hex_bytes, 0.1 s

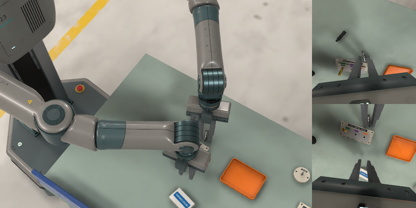R 9 1334 509, 0 100 0, 90 0 -44, 23. L 74 1376 645, -5 97 -22, 97 0 -23, 20. Camera 1390, -6 87 49, 100 6 0

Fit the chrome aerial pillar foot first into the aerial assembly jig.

7FF800800800800800D2D7FE7FF8097EB80080BE21
